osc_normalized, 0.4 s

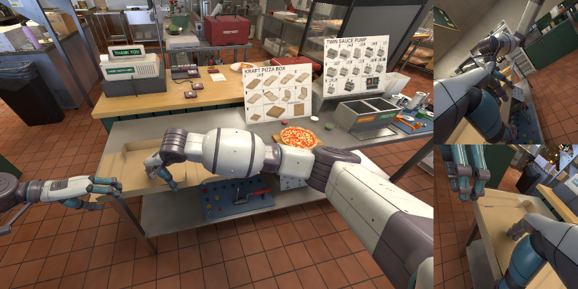R 648 107 27, -3 -5 -100, 72 69 -6, 118, tips 22 -9 152, 30 130 154, 6 130 154. L 571 281 65, 11 -46 -88, -16 87 -47, 56, tips 21 -20 153, 30 -96 155, 6 -96 154. Base. Head -11 42. Camera 183 -17 612, 73 -15 -67, -20 -98 0

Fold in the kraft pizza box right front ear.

[0.000, 0.000, 0.000, 0.000, 0.000, 0.000, -0.92, 0.000, 0.000, 0.000, 0.000, 0.000, 0.000, 0.000, 0.000, 0.000, 0.243, 0.028, -0.014, -0.004, 0.005, -0.003, 0.06, 0.000, 0.000, 0.000, 0.000, 0.000, 0.000, 0.000, 0.000, 0.000, 0.000, 0.000, 0.000, 0.000, 0.000]
